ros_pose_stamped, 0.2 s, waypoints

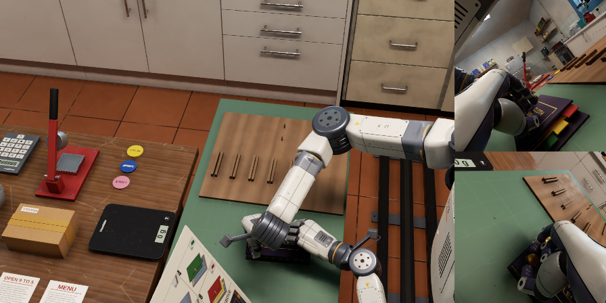R 549 -145 26, 0 0 -100, 44 -90 0, 12, tips 18 28 107, 18 64 108, 7 45 63, -10 43 56, -22 41 51. L 444 -179 49, 63 -31 -71, -64 31 -70, 14, tips 15 -33 124, 21 -62 126, 4 -62 125, -12 -63 122, -28 -65 109. Base. Camera 378 761 1304, 17 -69 -71, -98 -20 -4
right_pose: {position: {x: 0.5492, y: -0.1452, z: 0.0257}, orientation: {x: 0.974, y: 0.225, z: 0.002, w: 0.002}}
right_gripper: {position: 0.0117}
right_thumb: {thumb_x: 0.0178, thumb_y: 0.0279, thumb_z: 0.1071}
right_index: {index_x: 0.0181, index_y: 0.0641, index_z: 0.1078}
right_middle: {middle_x: 0.0066, middle_y: 0.0450, middle_z: 0.0629}
right_ring: {ring_x: -0.0105, ring_y: 0.0428, ring_z: 0.0557}
right_little: {little_x: -0.0217, little_y: 0.0414, little_z: 0.0513}
left_pose: {position: {x: 0.4442, y: -0.1795, z: 0.0493}, orientation: {x: -0.491, y: 0.784, z: -0.322, w: 0.203}}
left_gripper: {position: 0.0140}
left_thumb: {thumb_x: 0.0150, thumb_y: -0.0331, thumb_z: 0.1237}
left_index: {index_x: 0.0210, index_y: -0.0624, index_z: 0.1258}
left_middle: {middle_x: 0.0041, middle_y: -0.0619, middle_z: 0.1253}
left_ring: {ring_x: -0.0125, ring_y: -0.0631, ring_z: 0.1217}
left_little: {little_x: -0.0275, little_y: -0.0646, little_z: 0.1092}
base: {forward: 0.0000, left: 0.0000, turn_left: 0.000}

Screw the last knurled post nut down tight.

right_pose: {position: {x: 0.5508, y: -0.1471, z: 0.0244}, orientation: {x: 0.911, y: 0.413, z: -0.001, w: -0.001}}
right_gripper: {position: 0.0144}
right_thumb: {thumb_x: 0.0177, thumb_y: 0.0263, thumb_z: 0.1058}
right_index: {index_x: 0.0181, index_y: 0.0661, index_z: 0.1074}
right_middle: {middle_x: 0.0066, middle_y: 0.0446, middle_z: 0.0649}
right_ring: {ring_x: -0.0106, ring_y: 0.0424, ring_z: 0.0574}
right_little: {little_x: -0.0215, little_y: 0.0409, little_z: 0.0523}
left_pose: {position: {x: 0.4459, y: -0.1784, z: 0.0372}, orientation: {x: -0.492, y: 0.786, z: -0.314, w: 0.203}}
left_gripper: {position: 0.0415}
left_thumb: {thumb_x: 0.0121, thumb_y: -0.0053, thumb_z: 0.1258}
left_index: {index_x: 0.0210, index_y: -0.0626, index_z: 0.1259}
left_ring: {ring_x: -0.0125, ring_y: -0.0637, ring_z: 0.1218}
base: {forward: 0.0000, left: -0.0001, turn_left: 0.000}
